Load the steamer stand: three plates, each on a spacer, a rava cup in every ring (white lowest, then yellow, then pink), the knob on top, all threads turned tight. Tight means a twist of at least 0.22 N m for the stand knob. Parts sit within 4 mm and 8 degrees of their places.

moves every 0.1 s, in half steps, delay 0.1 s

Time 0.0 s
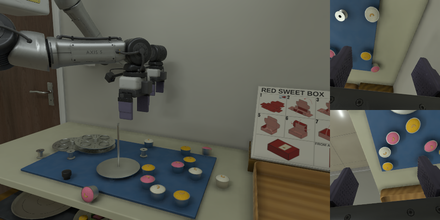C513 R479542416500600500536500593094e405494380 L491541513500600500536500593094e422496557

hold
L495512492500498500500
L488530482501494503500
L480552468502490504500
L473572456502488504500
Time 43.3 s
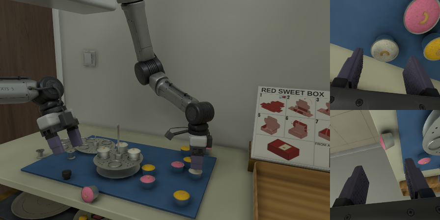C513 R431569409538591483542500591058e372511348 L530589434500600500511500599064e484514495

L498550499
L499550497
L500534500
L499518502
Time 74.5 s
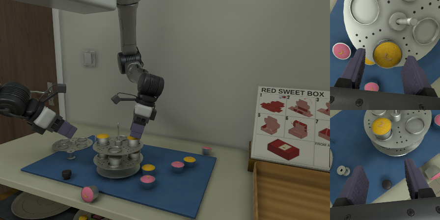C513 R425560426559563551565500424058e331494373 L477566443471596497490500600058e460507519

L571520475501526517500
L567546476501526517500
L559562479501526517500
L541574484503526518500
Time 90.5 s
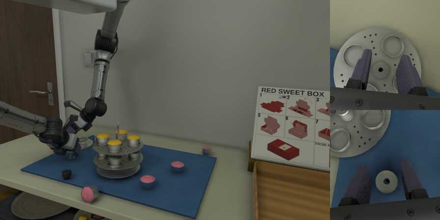C513 R408596470508571570599500489047e367515384 L392590504430571507510500599041e428484537

R498500499500500500480
hold
hold
hold
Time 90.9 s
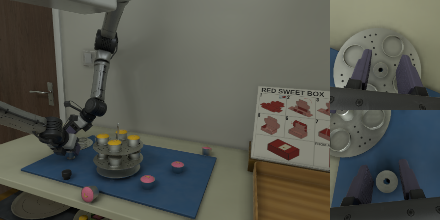C513 R408596470508571570599500489034e367515384 L392590504430571507510500599041e428484537

hold
hold
hold
R500496500500500500496
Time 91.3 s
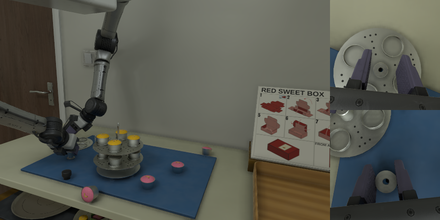C513 R408596470508571570599500489031e367515384 L392590504430571507510500599041e428484537

R502490501
R503476499
R505462497
R515440494500506500500
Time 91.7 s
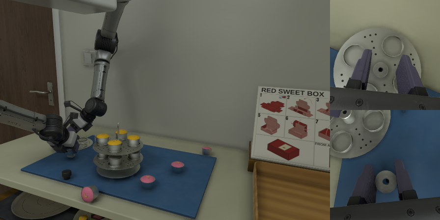C513 R408593470508571570599500489031e365514383 L392590504430571507510500599041e428484537

R528422490500510500500e458484493
R541416484500514500500e464486495
R551420479500516500500e473488500
R557424479500516500500
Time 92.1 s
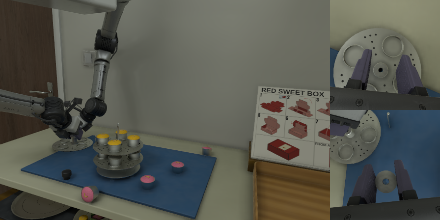C513 R415577467513571569598500481031e357511382 L392590504430571507510500599041e428484537

R562428478500516500500
R569432474500518500500
R573436471500518500500
R574442472501518498500e515506513
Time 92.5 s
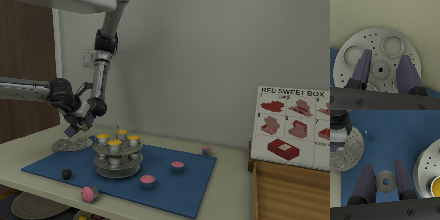C513 R429561461522571567595500469031e354510384 L392590504430571507510500599041e428484537

R577446470501520498500e521508513
R580450467500520500500e525510519
R582456468500520500500e530510524
R585466467500522500500e536510526
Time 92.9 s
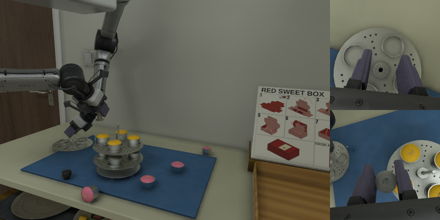C513 R446550454531571564590500456031e358511388 L392590504430571507510500599041e428484537

R583478466500524500500e538510525
R564500472500520500500e530508516
R539518483500514500500e520506509
R517516493
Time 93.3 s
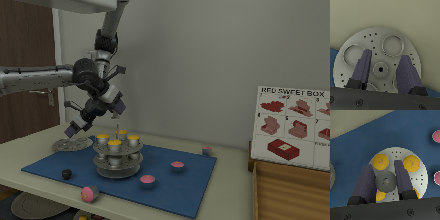C513 R461547448540571558582501442031e365513393 L392590504430571507510500599041e428484537

R505506497
hold
hold
R500502500
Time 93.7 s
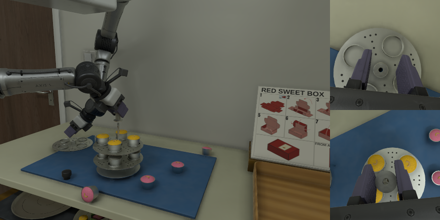C513 R463549447541571557581500441031e367514393 L392590504430571507510500599041e428484537

R500504500
R500508500
R499510502
R499512502
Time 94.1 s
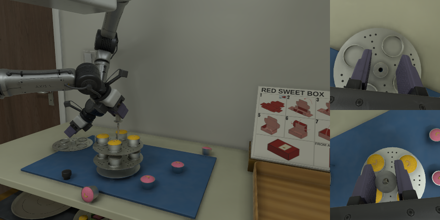C513 R463550447542571557581500441031e367514393 L392590504430571507510500599041e428484537

R499512502497500501500
R499512502495500503500
R501510504492500504500
R501508503494500504500
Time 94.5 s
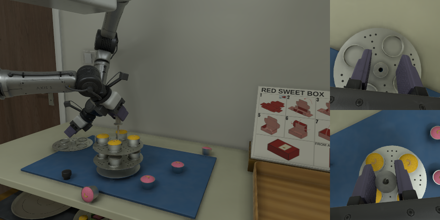C513 R463552448541573555581500441031e367514393 L392590504430571507510500599041e428484537

R502508501
R502506501
R499502502
R497502501503500499500
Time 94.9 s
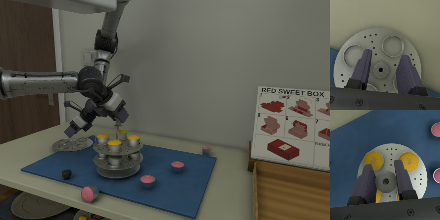C513 R463554448540574554581500441031e368514395 L392590504430571507510500599041e428484537

R498502499508500494500
R499506497508500494500
R499510497
R500508500
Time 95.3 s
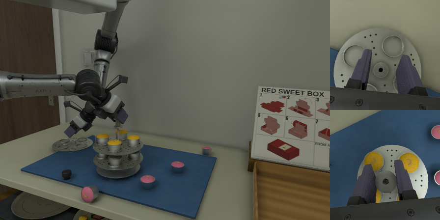C513 R463555448542571557581500441031e367514393 L392590504430571507510500599041e428484537

R500504500
hold
hold
R500532500 L501524498
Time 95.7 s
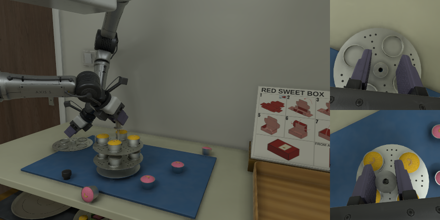C513 R463556448542571557581500441031e367514392 L392590504430571507510500599041e428484537

R500560500 L501546496
R498554499e513506485 L502544494
R498534499 L500530500
R500516500 L499514502
